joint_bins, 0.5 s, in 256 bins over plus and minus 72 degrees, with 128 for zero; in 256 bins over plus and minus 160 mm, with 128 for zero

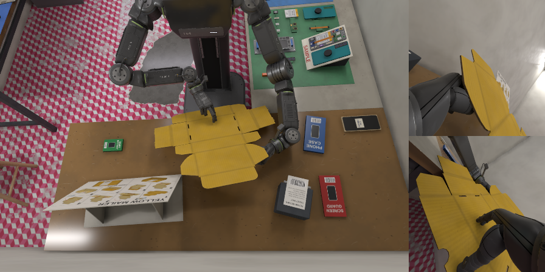R joints 64 30 -102 126 -4 -71 68, 429 25 14, 45 3 -89, 67 65 36, 81, tips 13 -11 103, 20 88 105, 6 90 104, -9 34 55, -18 33 50. L joints 42 27 -24 47 139 -60 -22, 647 189 108, -4 -100 0, -97 4 -23, 0, tips 13 -35 104, 20 -42 105, 5 -41 105, -8 -35 51, -18 -34 47. Torso joints 657. Base. Camera 966 147 1089, -37 -12 -92, -5 99 -11

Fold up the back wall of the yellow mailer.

135 127 133 123 160 134 122 253 127 127 127 128 128 128 128 128 128 128 128 128 128 128 128 133 129 122 123 125 119 138 0 128 126 127 128 129 128 128 129 127 128 128 128 128 128 127 128 128 128 128
